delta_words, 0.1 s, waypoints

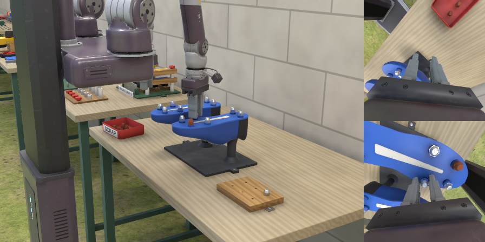R 42 451 1531, -1 100 0, -51 0 -86, 25. L -136 407 1759, 3 100 -4, 39 2 92, 30. Base. Camera 641, 0 30 95, 100 1 0

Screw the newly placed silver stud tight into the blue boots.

R left 1 up 1 near 1 ccw 43 L left 1 near 1 tipaway 1 cw 26 tipright 1 B500500500
